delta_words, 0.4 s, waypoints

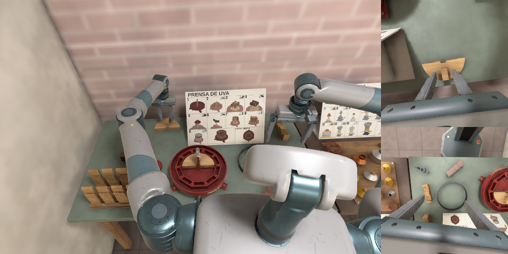R 357 675 574, 0 100 0, -99 0 12, 128. L -182 861 922, 0 100 0, -100 0 -2, 50. Base. Camera 925, -3 71 70, 100 5 0

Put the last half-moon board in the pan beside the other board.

R right 0 L left 1 down 23 away 1 B500500500
